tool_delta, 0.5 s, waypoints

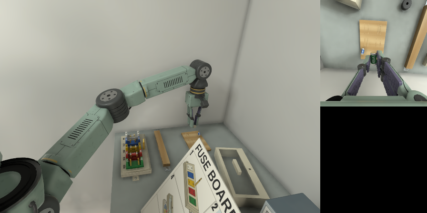R 162 428 672, 0 100 0, -96 0 -26, 16. Base. Camera 524, 1 46 89, 100 -2 0

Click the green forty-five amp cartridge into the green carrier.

R549616483500500430484 B500500500
